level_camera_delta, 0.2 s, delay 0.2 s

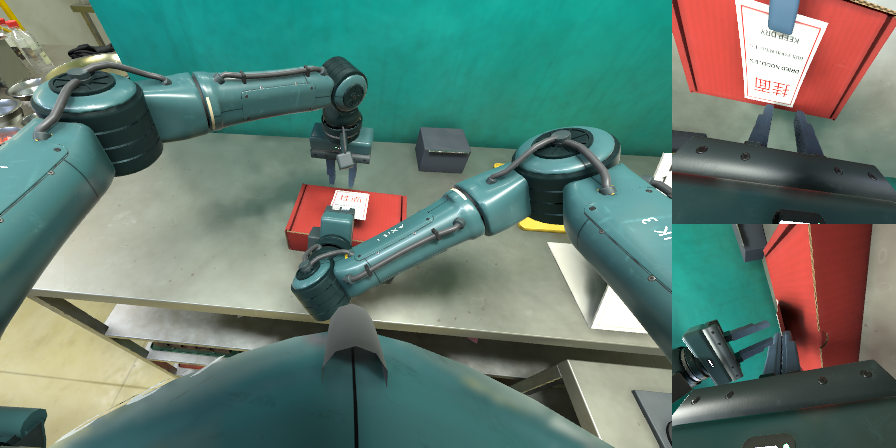R 18 399 362, 17 36 92, -6 93 -35, 0. L 13 390 465, 2 99 14, -98 -1 18, 30. Base. Head 3 49. Camera 498, 0 76 65, 100 0 0

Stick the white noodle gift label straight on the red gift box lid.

R499518494500500500500 L522529497500500500500 B500500500
